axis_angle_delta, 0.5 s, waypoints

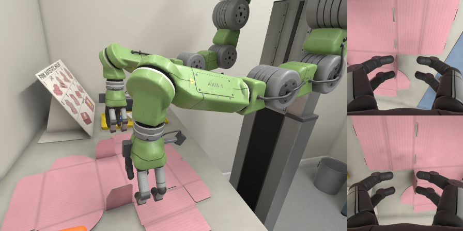R 587 -140 86, 6 11 -99, 0 99 11, 43, tips 18 -30 131, 18 30 131, -18 30 131, -18 -30 131. L 587 163 85, 5 -11 -99, 0 99 -11, 43, tips 18 29 130, 18 -29 131, -18 -29 131, -18 29 131. Base. Camera 692 487 410, -44 -81 -39, -89 45 7

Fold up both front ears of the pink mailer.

right position: -14.5 -1.5 -4.5; rotation: 0.83 0.55 0.04 5.7; thumb: 0.0 0.1 0.0; index: 0.0 0.0 0.0; middle: 0.0 0.0 0.0; ring: 0.0 0.0 0.0
left position: -14.5 1.4 -4.5; rotation: -0.83 0.55 0.00 5.5; gripper: 4.3; thumb: 0.0 0.0 0.0; index: 0.0 0.0 0.0; middle: 0.0 0.0 0.0; ring: 0.0 0.0 0.0
base: 0.0 0.0 0.0
